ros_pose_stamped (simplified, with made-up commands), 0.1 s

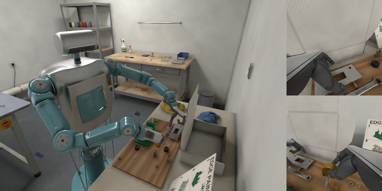R 592 43 123, -8 61 -79, 99 13 0, 4, tips 14 33 124, 16 60 125, 7 45 63. L 600 279 59, 7 -56 -82, -99 -13 0, 53, tips 15 -1 125, 15 -93 126, 6 -44 74. Base. Camera 907 -539 721, -52 73 -45, 82 57 -2
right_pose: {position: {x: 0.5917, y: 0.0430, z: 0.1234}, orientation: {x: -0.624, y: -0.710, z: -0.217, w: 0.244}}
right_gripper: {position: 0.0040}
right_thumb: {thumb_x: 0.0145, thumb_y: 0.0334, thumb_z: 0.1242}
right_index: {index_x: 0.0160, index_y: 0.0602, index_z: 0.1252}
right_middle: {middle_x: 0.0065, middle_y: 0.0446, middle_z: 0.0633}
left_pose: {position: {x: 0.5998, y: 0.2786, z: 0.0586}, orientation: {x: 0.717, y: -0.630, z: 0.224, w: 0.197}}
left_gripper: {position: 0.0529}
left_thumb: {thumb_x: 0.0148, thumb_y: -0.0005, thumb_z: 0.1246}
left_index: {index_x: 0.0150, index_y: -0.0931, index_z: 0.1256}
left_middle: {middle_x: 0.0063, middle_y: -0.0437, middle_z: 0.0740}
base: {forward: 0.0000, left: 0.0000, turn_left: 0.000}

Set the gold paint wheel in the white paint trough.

right_pose: {position: {x: 0.5570, y: 0.0629, z: 0.1572}, orientation: {x: -0.623, y: -0.710, z: -0.217, w: 0.245}}
right_gripper: {position: 0.0000}
right_thumb: {thumb_x: 0.0174, thumb_y: 0.0551, thumb_z: 0.1161}
right_index: {index_x: 0.0192, index_y: 0.0397, index_z: 0.1167}
left_pose: {position: {x: 0.5994, y: 0.2789, z: 0.0592}, orientation: {x: 0.717, y: -0.630, z: 0.224, w: 0.197}}
left_thumb: {thumb_x: 0.0149, thumb_y: -0.0004, thumb_z: 0.1246}
left_index: {index_x: 0.0151, index_y: -0.0933, index_z: 0.1256}
left_middle: {middle_x: 0.0064, middle_y: -0.0437, middle_z: 0.0741}
base: {forward: -0.0001, left: 0.0001, turn_left: 0.000}
